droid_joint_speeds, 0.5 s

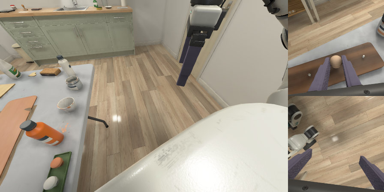R joints 126 68 -87 118 -59 114 15, 319 -304 248, 0 0 -100, 67 -74 0, 128. L joints 90 61 -101 45 -113 51 49, 602 743 61, 40 53 -75, 80 -61 0, 30. Torso joints 211. Base. Camera 137 -40 437, 57 -34 -75, -51 -86 0

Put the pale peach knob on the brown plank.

[0.00, 0.00, 0.00, 0.00, 0.00, 0.00, 0.00, 0.00, -0.02, 0.00, 0.00, -0.01, 0.00, -0.02, 0.01, 0.84, 0.000, 0.000, 0.000, 0.000]
